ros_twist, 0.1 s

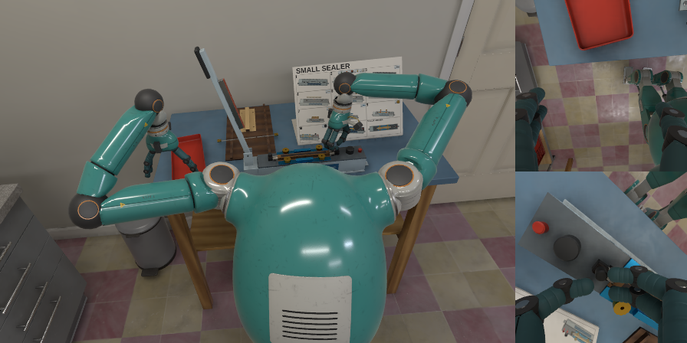R 406 -110 89, -6 6 -100, -75 66 8, 14, tips 0 -16 129, 12 15 131, -12 15 131. L 183 404 174, 0 0 -100, 0 -100 0, 126, tips 0 75 145, 12 -74 147, -12 -74 147. Base. Camera -554 28 826, 74 11 -66, 8 -99 -8

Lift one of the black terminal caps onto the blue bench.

right_twist: {linear: {x: -0.001, y: 0.001, z: -0.017}, angular: {x: 0.00, y: 0.00, z: 0.00}}
right_gripper: {position: 0.014}
right_thumb: {thumb_x: 0.000, thumb_y: 0.000, thumb_z: 0.000}
right_index: {index_x: 0.000, index_y: 0.000, index_z: 0.000}
right_middle: {middle_x: 0.000, middle_y: 0.000, middle_z: 0.000}
left_twist: {linear: {x: 0.000, y: 0.000, z: 0.000}, angular: {x: 0.00, y: 0.00, z: 0.00}}
left_gripper: {position: 0.126}
left_thumb: {thumb_x: 0.000, thumb_y: 0.000, thumb_z: 0.000}
left_index: {index_x: 0.000, index_y: 0.000, index_z: 0.000}
left_middle: {middle_x: 0.000, middle_y: 0.000, middle_z: 0.000}
cmd_vel: {linear: {x: 0.000, y: 0.000}, angular: {z: 0.00}}
